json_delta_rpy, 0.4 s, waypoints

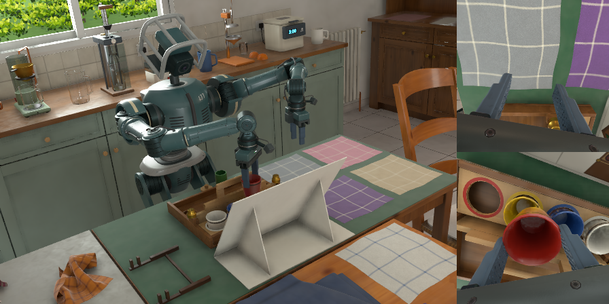R 535 -16 161, 0 0 -100, 50 -87 0, 64. L 418 299 179, -1 1 -100, 97 -23 -1, 54. Base. Camera 1704 -822 901, -78 48 -41, 56 82 -9

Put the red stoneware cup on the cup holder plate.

{"right": {"position": {"x": -1.1, "y": 87.5, "z": -14.2}, "rotation": {"roll": 0.1, "pitch": -0.2, "yaw": 0.1}, "grip": 0.55}, "left": {"position": {"x": 0.1, "y": -0.2, "z": 0.3}}, "base": {"forward": 0.0, "left": -0.1, "turn_left": 0.0}}
